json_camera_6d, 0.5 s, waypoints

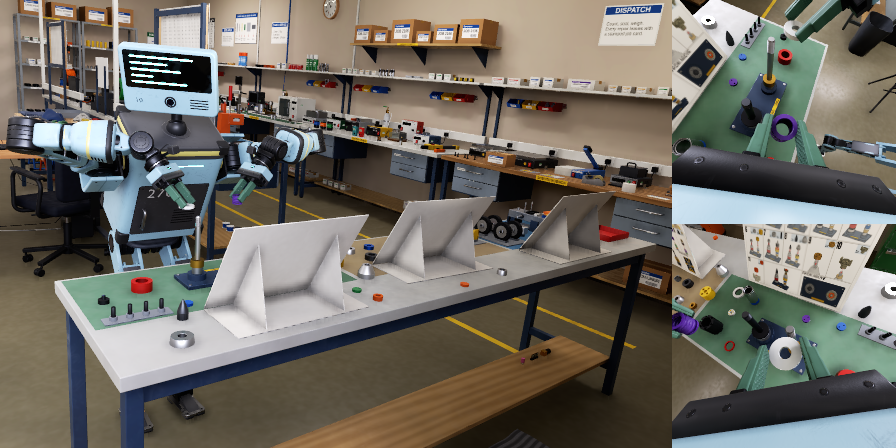R -439 -65 1614, 61 79 5, -22 23 -95, 43. L -315 -87 1762, -52 79 -32, -74 -23 64, 32. Base. Camera 1438, 9 -96 -25
{"right": {"position": [-0.439, -0.065, 1.614], "rotation": [0.762, -0.566, -0.314, -0.218, 0.232, -0.948], "gripper": 0.043}, "left": {"position": [-0.315, -0.087, 1.762], "rotation": [-0.429, -0.569, -0.702, -0.736, -0.231, 0.636], "gripper": 0.032}, "base": [0.000, 0.000, 0.000]}

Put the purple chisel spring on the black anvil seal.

{"right": {"position": [-0.444, -0.059, 1.609], "rotation": [0.764, -0.564, -0.314, -0.219, 0.231, -0.948], "gripper": 0.033}, "left": {"position": [-0.314, -0.087, 1.762], "rotation": [-0.428, -0.569, -0.702, -0.736, -0.231, 0.636], "gripper": 0.000}, "base": [0.000, 0.000, 0.000]}
